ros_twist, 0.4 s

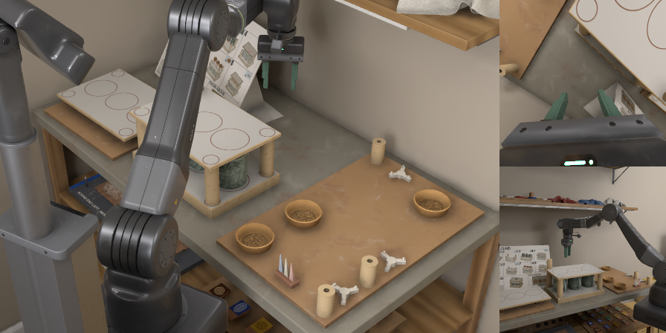R 735 46 201, -1 0 -100, -40 92 0, 58. Base. Camera -771 -671 1142, 72 38 -58, 47 -88 1

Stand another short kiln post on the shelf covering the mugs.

twist: {linear: {x: 0.052, y: -0.228, z: -0.067}, angular: {x: 0.00, y: -0.01, z: -0.60}}
gripper: {position: 0.058}
cmd_vel: {linear: {x: 0.000, y: 0.000}, angular: {z: 0.000}}
